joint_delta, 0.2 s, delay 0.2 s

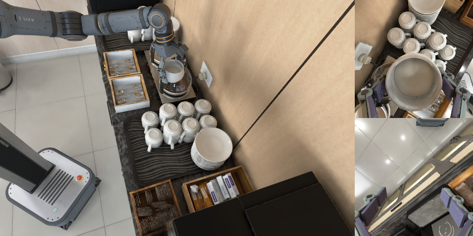R joints 55 0 60 0 -115 0, 641 -216 260, 0 0 -100, 0 100 0, 106. L joints 34 52 69 56 -91 149, 574 546 272, 36 -10 -93, -26 -97 0, 87. Torso joints 886. Camera 799 -9 943, -15 49 -86, 89 45 10

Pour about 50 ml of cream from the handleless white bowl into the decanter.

R500501500501500500501 L493455563467477545487
